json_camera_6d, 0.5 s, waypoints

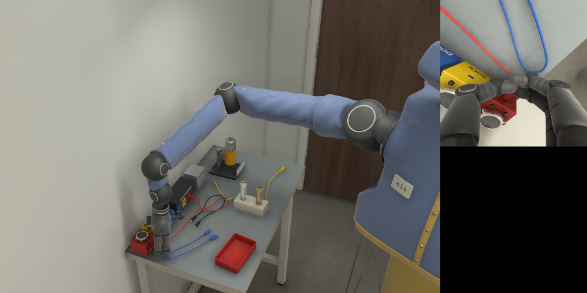R -219 371 1671, -7 83 55, 20 56 -81, 0, tips 0 -5 155, 15 3 158, -15 11 161. Base. Camera 1243, -2 -84 -54
{"arm": {"position": [-0.219, 0.371, 1.671], "rotation": [0.977, -0.053, 0.207, 0.201, 0.555, -0.807], "gripper": 0.000, "thumb": [0.000, -0.005, 0.155], "index": [0.015, 0.003, 0.158], "middle": [-0.015, 0.011, 0.161]}, "base": [0.000, 0.000, 0.000]}

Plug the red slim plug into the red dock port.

{"arm": {"position": [-0.220, 0.371, 1.673], "rotation": [0.981, -0.049, 0.190, 0.185, 0.555, -0.811], "gripper": 0.028, "thumb": [0.000, -0.029, 0.160], "index": [0.015, 0.022, 0.160], "middle": [-0.015, 0.023, 0.160]}, "base": [0.000, 0.000, 0.000]}
